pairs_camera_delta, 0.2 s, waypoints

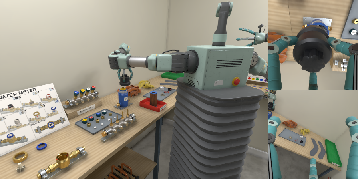R 775 -372 1186, -82 -12 56, 58 -26 78, 142, tips 0 -82 147, 71 41 147, -71 41 147. L -76 -86 1304, 0 95 33, -7 32 -94, 70, tips 0 42 146, 38 -22 146, -37 -22 146. Base. Camera 575, 0 -95 -33

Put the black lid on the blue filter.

R: position x=+0 y=+0 z=+0 | L: position x=-17 y=+10 z=-15 rotation rx=+0.0 ry=-0.9 rz=-0.3 grip=-15 thumb thumb_x=+0 thumb_y=-28 thumb_z=-9 index index_x=-37 index_y=+22 index_z=-17 middle middle_x=+38 middle_y=+20 middle_z=-16 | base forward=+0 left=+0 turn_left=+0.0
